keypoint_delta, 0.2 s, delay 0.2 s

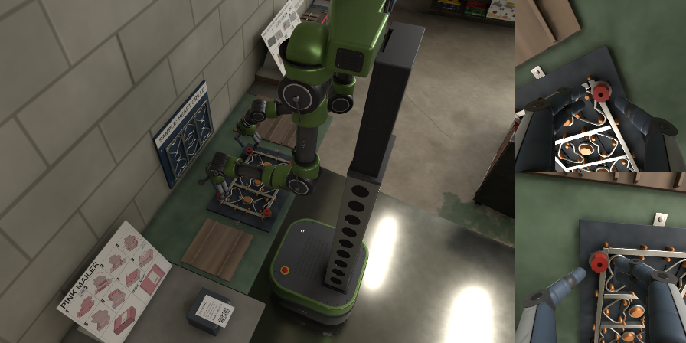R -91 1335 1293, 5 100 -2, 97 -5 -25, 42, tips 0 -30 145, 12 29 147, -12 29 147. L -214 1336 1026, 3 100 -5, -58 6 81, 41, tips 0 30 145, 12 -29 147, -12 -29 147. Base. Camera 2211, -3 76 65, 100 4 0

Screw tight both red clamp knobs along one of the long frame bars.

R499513499497501504505500501t500501500i500501500m500501500 L501512502498500503503500496t500499500i500501500m500500500 B500500500
